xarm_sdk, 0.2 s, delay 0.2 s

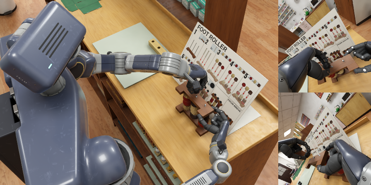R 511 1 996, -13 99 0, 99 13 0, 33, tips 17 14 124, 15 78 125, 6 45 63, -10 43 56, -22 42 51. L 510 88 1051, 0 0 -100, -98 -20 -1, 23, tips 15 -28 124, 24 -65 125, 6 -65 125, -10 -43 56, -22 -42 51. Base. Camera 90 -535 1972, 18 60 -78, 91 -40 -10
right.set_servo_cartesian([511.4, 0.5, 995.8, 96.3, -89.8, -178.7])
right.set_gripper_position(291)
right.move_thumb(16.6, 13.6, 124.4)
right.move_index(15.1, 78.3, 125.5)
right.move_middle(6.2, 44.7, 62.6)
right.move_ring(-9.9, 42.8, 55.9)
right.move_little(-21.8, 41.7, 50.8)
left.set_servo_cartesian([510.5, 88.1, 1051.5, -179.7, 0.1, -78.7])
left.set_gripper_position(201)
left.move_thumb(14.9, -27.6, 124.0)
left.move_index(23.9, -65.4, 125.4)
left.move_middle(6.0, -65.3, 124.9)
left.move_ring(-9.7, -43.3, 55.7)
left.move_little(-21.9, -41.6, 51.0)
base.move(0.0, 0.0, 0.0)

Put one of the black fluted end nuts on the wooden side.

right.set_servo_cartesian([511.2, 0.7, 995.8, 118.2, -89.9, -200.6])
right.set_gripper_position(158)
right.move_thumb(18.1, 46.8, 116.4)
right.move_index(18.9, 45.4, 116.5)
right.move_middle(6.2, 44.8, 62.6)
right.move_ring(-10.1, 43.1, 55.8)
right.move_little(-21.4, 41.5, 51.3)
left.set_servo_cartesian([511.1, 85.4, 1044.9, -179.7, 0.1, -78.7])
left.set_gripper_position(67)
left.move_thumb(16.9, -43.5, 120.0)
left.move_index(22.9, -57.4, 123.3)
left.move_middle(6.3, -57.4, 122.9)
left.move_ring(-9.8, -43.6, 55.5)
left.move_little(-21.4, -40.8, 51.3)
